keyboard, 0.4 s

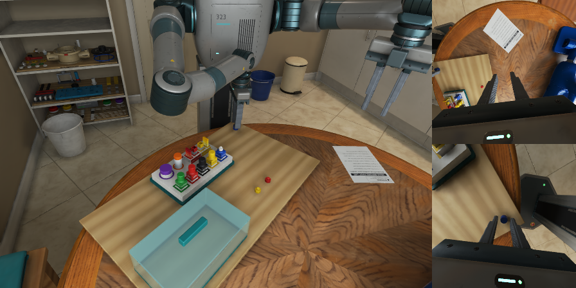R 101 578 891, 0 100 0, -17 0 99, 35. L 430 327 595, 0 100 0, 76 0 -65, 36. Camera 1382, 2 61 79, 100 -3 0

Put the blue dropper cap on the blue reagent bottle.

R> a1 f7 w1
